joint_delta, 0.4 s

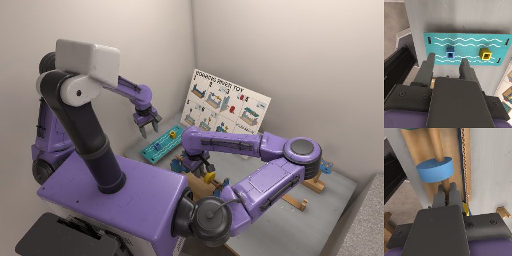R joints 102 43 75 134 -63 -97 52, 342 -101 101, 6 -3 -100, 92 -38 6, 11. L joints 154 -5 9 114 13 -46 80, 458 177 135, 0 0 -100, 85 -53 0, 50. Torso joints 739. Base. Camera -171 -330 898, 65 30 -70, 36 -93 -7

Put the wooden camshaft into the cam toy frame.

R440491469489406531500489 L498508504501486501510500
